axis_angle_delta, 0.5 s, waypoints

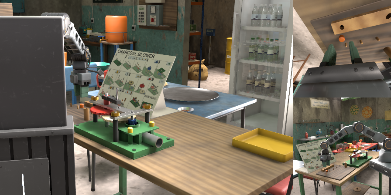R 601 -186 78, -2 0 -100, -87 -50 1, 38. Base. Camera -1087 -108 474, 95 -22 -24, -22 -97 1

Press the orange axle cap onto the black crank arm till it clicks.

position: 0.2 -0.1 -0.8; rotation: 0.05 -0.94 -0.34 0.4
base: 0.0 0.0 0.0
